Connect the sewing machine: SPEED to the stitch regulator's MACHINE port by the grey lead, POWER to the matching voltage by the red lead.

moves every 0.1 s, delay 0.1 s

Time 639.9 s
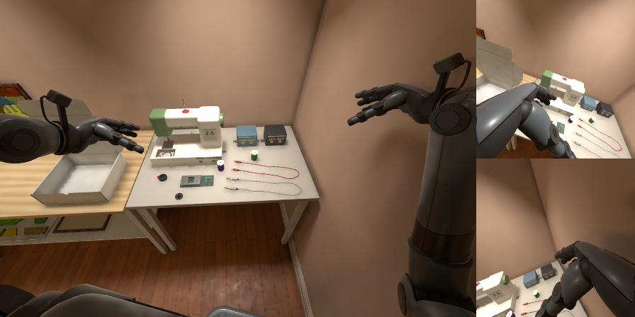C547 R578565352436565541554500584096t517487622i529606624m506607625r482607621e592608259 L434582345570565529552481416096t517513622i529394624m506393625r482393621e380572231

hold
Rt507504501i500503499m500501500
Rt537526501i501512494m500509498r500504499
Rt558556488i503527483m500525493r499513495
Rt551581468i504532476m500533487r497527485
Rt511588454i503524481m500530484r497530480
Rt483565462m500521484
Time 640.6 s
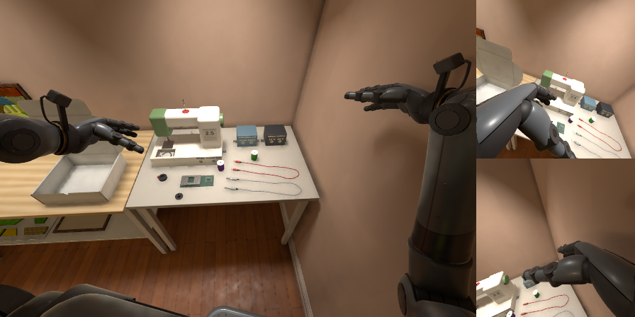C547 R578565352436565541554500584065t582553603i532633607m506637615r480627612e592608259 L434582345570565529552481416096t517513622i529394624m506393625r482393621e380572231

Rt480531482i501505495m500509491
Rt488509497i500503497m500501499r500503497
Rt495496507i499494506m500469519r501489509
Rt491489514i498485512m500416513r505446521
Rt482483516i497475518m500397471r509405497
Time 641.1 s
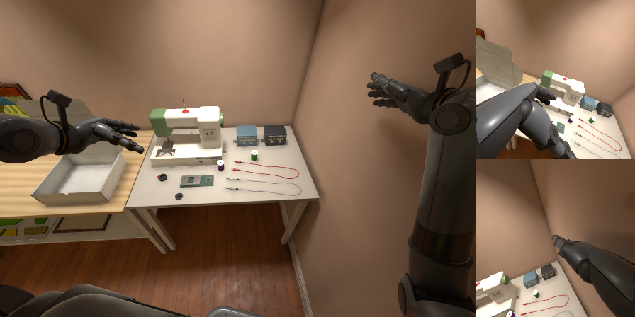C547 R578565352436565541554500584020t561598580i533637604m506631618r479635606e592608259 L434582345570565529552481416096t517513622i529394624m506393625r482393621e380572231

Rt477482512i498483511m500427445r507413455
Rt484489506i499490505m500473453r503451443
Rt490494501i500498500
Rt497497501i500499500m500500493r500499488
Rt498498500i500500499m500501494r500501494
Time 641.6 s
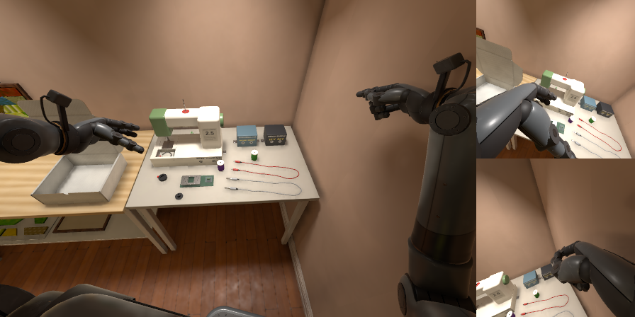C547 R578565352436565541554500584000t537579594i529610622m506539570r487536564e592608259 L434582345570565529552481416096t517513622i529394624m506393625r482393621e380572231

L504496500501501499500
L509490500502503497500
L517481500503505495500
L523474500505506493500
L526472500506507492500
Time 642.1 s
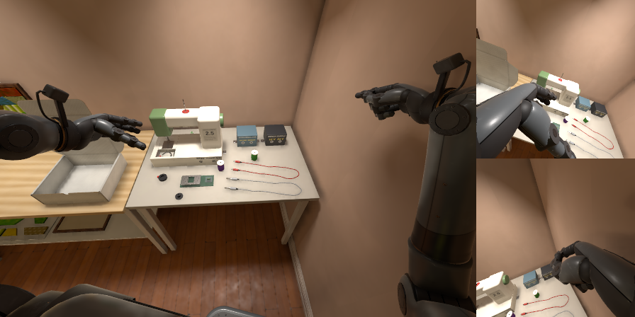C547 R578565352436565541554500584000t536577594i529607623m506541564r487537560e592608260 L440576345575560527546482413096t517513622i529394623m506393625r482393621e380573235

L525473499505507493500
L522477499505506494500
L517481500504505495500
L510488500502503496500
L504495500501501498500
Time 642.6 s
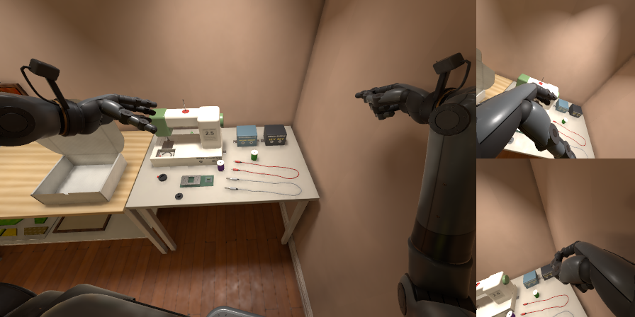C547 R578565352436565541554500584000t536577594i529607623m506541564r487537560e592608259 L452563345584549523534485407096t517513622i529394623m506393625r482393621e380574241

hold
hold
hold
B500500502
B501500508
B503500518
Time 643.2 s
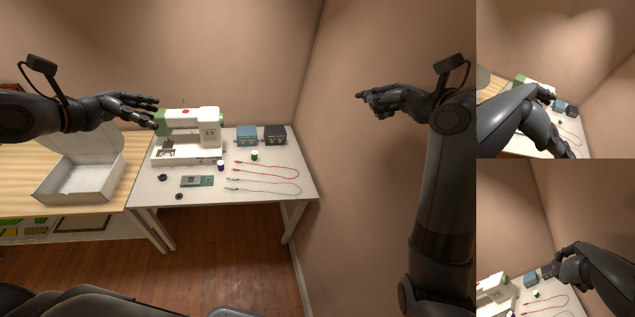C547 R578565352436565541554500584000t536577594i529607623m506541564r487537560e592608260 L452562345585548523534486407096t517513622i529394623m506393625r482393621e380574240

B504500528
R498500501 L498501501 B505500536
B506500543
B507500549
B508500556
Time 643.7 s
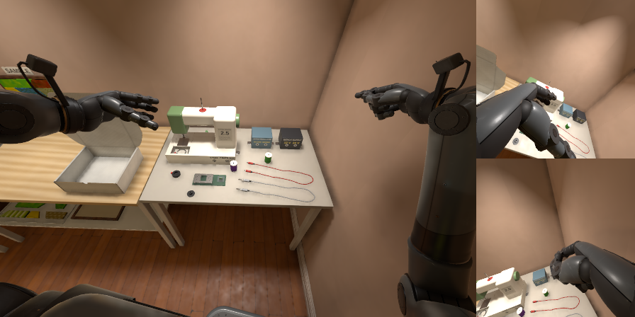C547 R577565352436565541554500584000t536577594i529607623m506541564r487537560e591608262 L452562345585548523534485407096t517513622i529394623m506393625r482393621e379575239

L499499499 B509501562
R499500501 B509501568
B510501572
B511501576
B511501579
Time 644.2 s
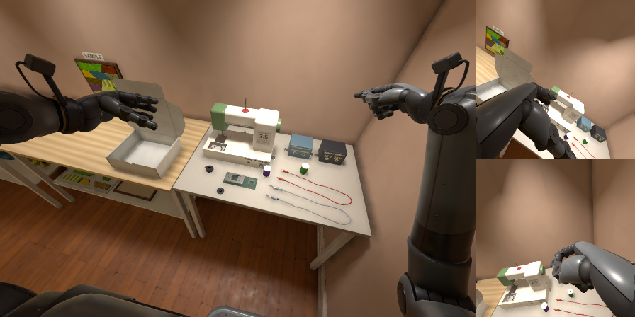C547 R577565352436565541554500584000t536577594i529607623m506541564r487537560e591608263 L452562345585548523534485407096t517513622i529394623m506393625r482393621e379575237

B511501581
B512501582
B512501583
B511501582
B511501580
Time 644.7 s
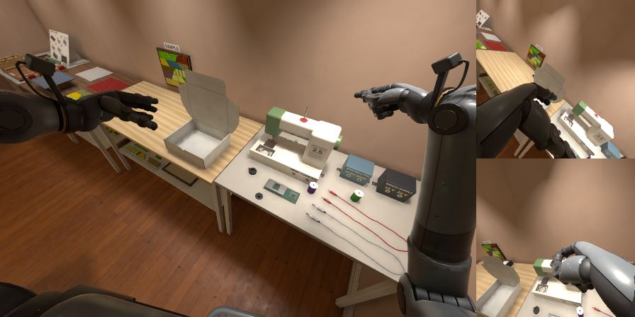C547 R577565352436565541554500584000t536577594i529607623m506541564r487537560e590608263 L452562345585548523534485407096t517513622i529394623m506393625r482393621e379575237

B511501578
L500500499 B511501574
B510501570
B509501564
B508501559
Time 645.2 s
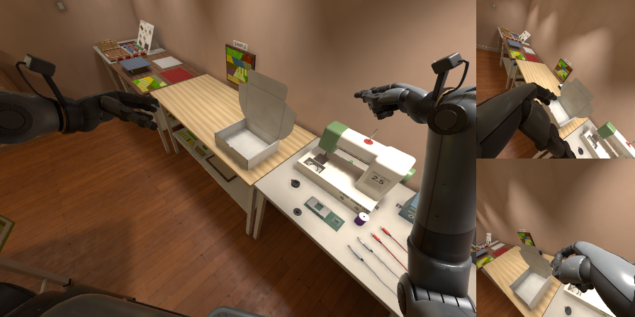C547 R577565352436565541554500584000t536577594i529607623m506541564r487537560e591608262 L452562345585548523534485407096t517513622i529394623m506393625r482393621e380575238

B508501552
B507501545
R501500499 L501500500 B505501538
B504501530
B503501522
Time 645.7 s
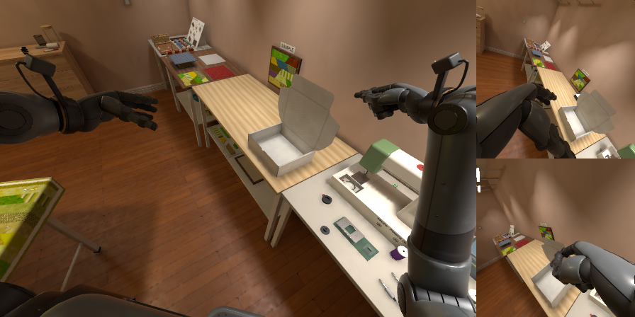C547 R577565352436565541554500584000t536577594i529607623m506541564r487537560e592608260 L452562345585548523534485407096t517513622i529394623m506393625r482393621e380575239

R501499499 L501499500 B502501513
R502500499 L502499500
L502500500 B504501495
B510500483
B518500469
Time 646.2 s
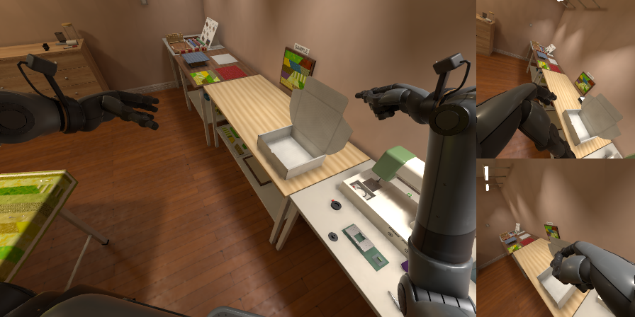C547 R578564352436565542554500584000t536577594i529607623m506541564r487537560e593608260 L452562345585548523534486407096t517513622i529394623m506393625r482393621e380575243

R502502503 L502501504 B526499455
B532499445
R504502503 L504501504 B538498435
B542497428
B546496421
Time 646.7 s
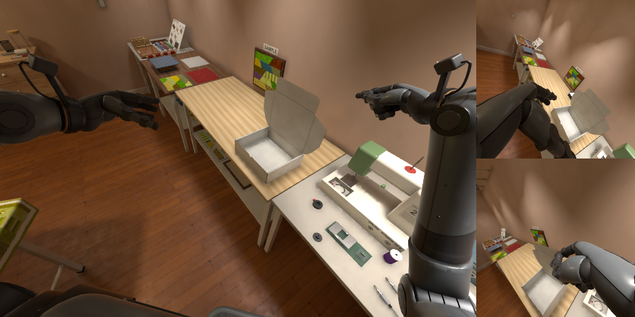C547 R578564352436565541554500584000t536577594i529607623m506541564r487537560e594608259 L453562345585548523534485407096t517513622i529394623m506393625r482393621e381574247

B548496419
L502500501 B549496419
B549496420
B548496422
B546496427
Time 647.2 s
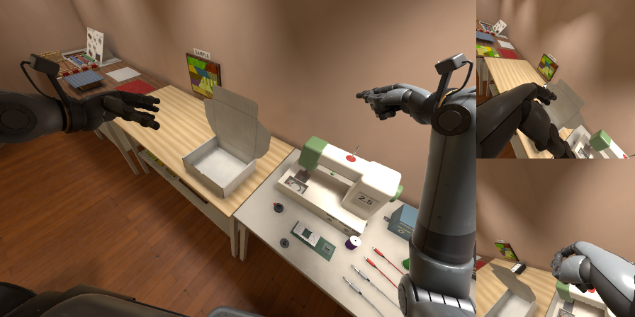C547 R578565352436565541554500584000t536577594i529607623m506541564r487537560e594608259 L453562345585548523534485407096t517513622i529394623m506393625r482393621e381574247

B542496433
B537497442
L499499497 B532497453
B525498464
R498498498 B518498475
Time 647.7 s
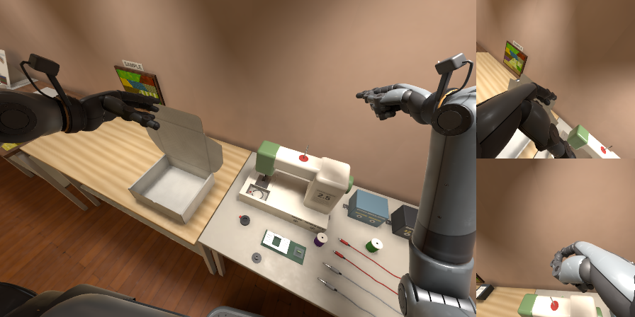C547 R578565352436565541554500584000t536577594i529607623m506541564r487537560e592608259 L452562345585548523534485407096t517513622i529394623m506393625r482393621e380574243

L498499497 B510499487
R497498498 L497499496
hold
hold
R500500499
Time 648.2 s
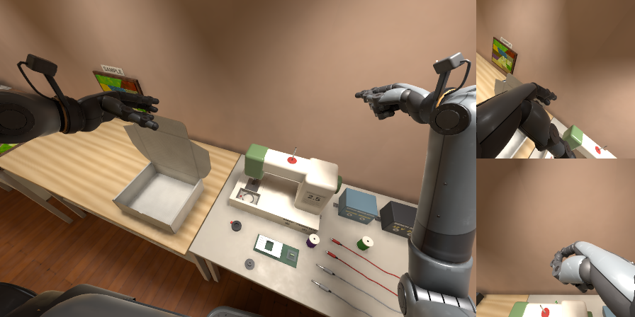C547 R578564352436565541554500584000t536577594i529607623m506541564r487537560e592608260 L452562345585548523534485407096t517513622i529394623m506393625r482393621e380575241

hold
hold
hold
hold
hold
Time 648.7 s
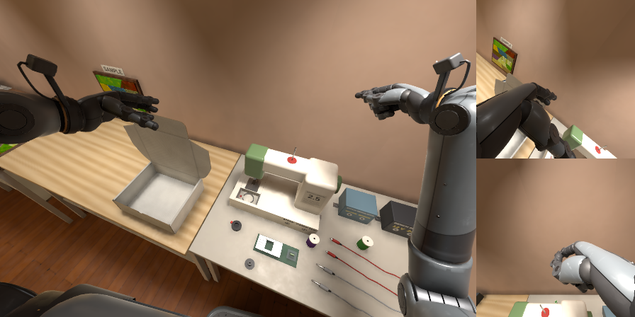C547 R578565352436565541554500584000t536577594i529607623m506541564r487537560e592608259 L452562345585548523534485407096t517513622i529394623m506393625r482393621e380575240

hold
R500494500 B500500500
R500490500
R500492500
hold
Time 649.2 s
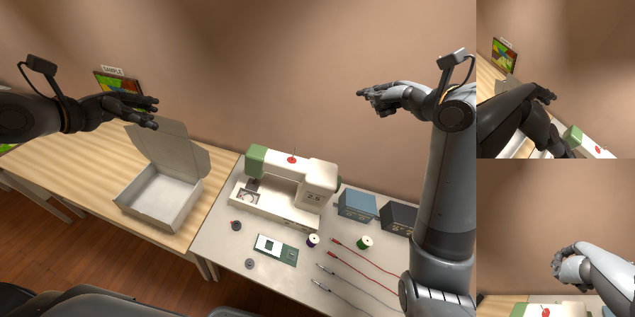C547 R577562352436565541554500584000t536577594i529607623m506541564r487537560e592607261 L452562345585548523534485407096t517513622i529394623m506393625r482393621e380575240

hold
hold
hold
R502505500499501500500
R505518500495504500500e506503489
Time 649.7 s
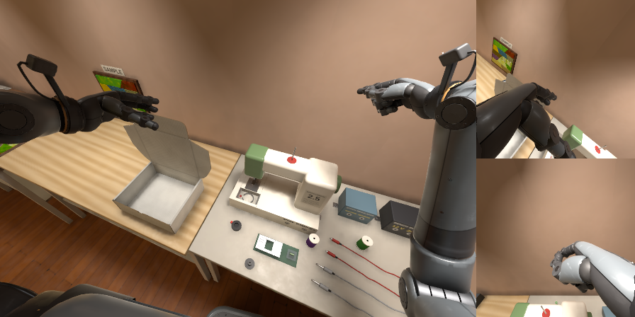C547 R578562352436565541555501584000t536577594i529607623m506541564r487537560e593607261 L452562345585548523534485407096t517513622i529394623m506393625r482393621e380575241

R509537500490509500500e513504479
R514556497486513500500e517506468
R517574490483516499500e520505457
R520589481480519498500e522502449
R522599470478520497500e523497444
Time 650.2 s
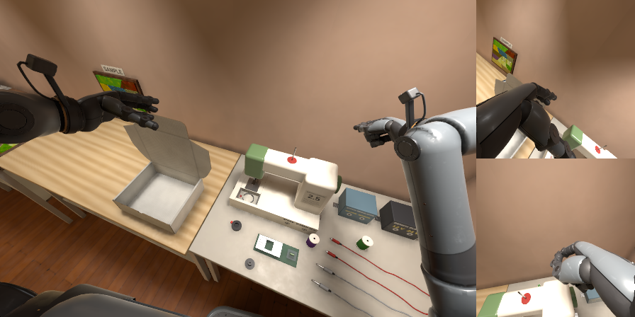C547 R586597348447577537574521564000t536577594i529607623m506541564r487537560e602609241 L452562345585548523534485407096t517513622i529394623m506393625r482393621e380575240

R522604457478520495500e522492442
R521602444479519494500e519486442
R519595435480517493500e516482447
R516582431482514493500e514479454
R513566434485511494500e511480463
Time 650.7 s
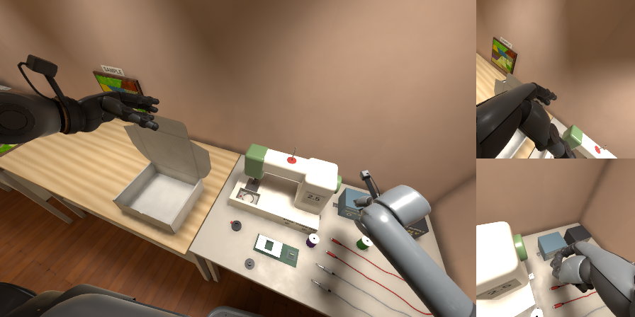C547 R597650316467592519593528525000t536577594i529607623m506541564r487537560e611602212 L452562345585548523534486407096t517513622i529394623m506393625r482393621e380575241

R509548445489509496500e508483472
R506531462493506497500e505488483
R503515481496502498500e502493492
R501504494
R500500500499500500500
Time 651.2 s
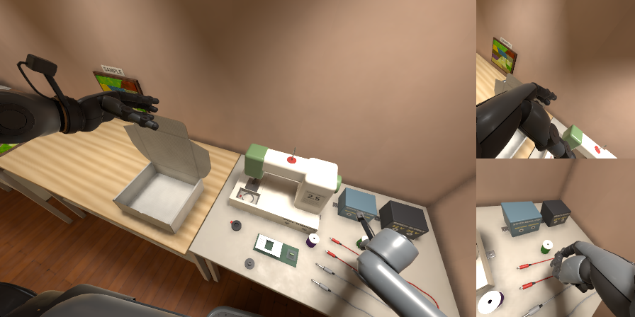C547 R600665298473596511596526514000t536577594i529607623m506541564r487537560e614596203 L452562345585548523534486407096t517513622i529394623m506393625r482393621e380575241

hold
hold
hold
R499504506
R499510512
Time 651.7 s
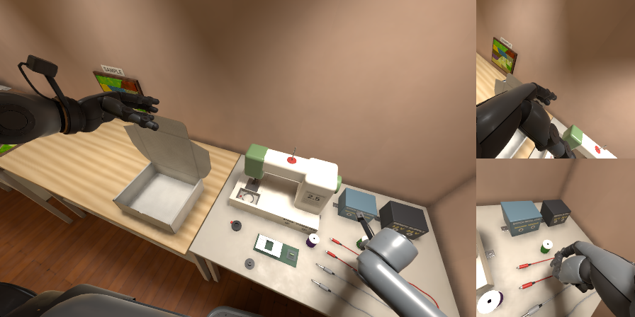C547 R600665299473596510596526513000t536577594i529607623m506541564r487537560e613597205 L452562345585548523534486407096t517513622i529394623m506393625r482393621e380575241

R500516520
R500521525
R502525525
R505527522
R506528516
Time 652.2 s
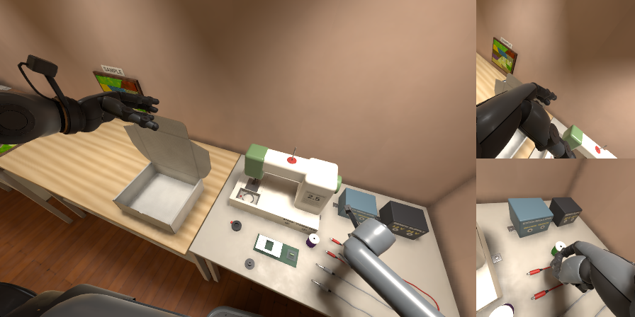C547 R601677310473596510596526513000t536577594i529607623m506541564r487537560e609605216 L452563345585548523534485407096t517513622i529394623m506393625r482393621e380575240

R506530511e495508514
R505528505
R505522500
R506513497
R508505496
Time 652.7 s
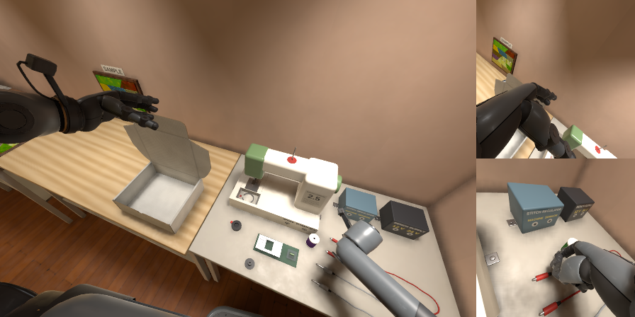C547 R604690313473596510596526513000t536577594i529607623m506541564r487537560e607608220 L452562345585548523534485407096t517513622i529394623m506393625r482393621e380575241

R509501496
R510501496
R510500496
R510500496
R510500496
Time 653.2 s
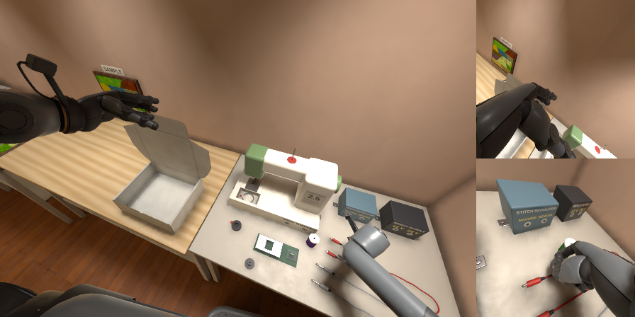C547 R609690311473596510596526514000t536577594i529607623m506541564r487537560e608606218 L452562345585548523534485407096t517513622i529394623m506393625r482393621e380575241

R509500496
R507499497i500503498
R506500498i500504498
R503500499
hold
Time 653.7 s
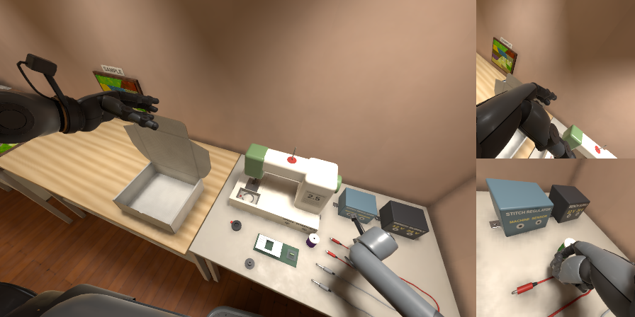C547 R613690310473596510596526514000t536577594i529606623m506541564r487537560e609605217 L452562345585548523534486407096t517513622i529394623m506393625r482393621e380575241

hold
R494493502
R487485504
R481472503e505494498
R475463499e506492495
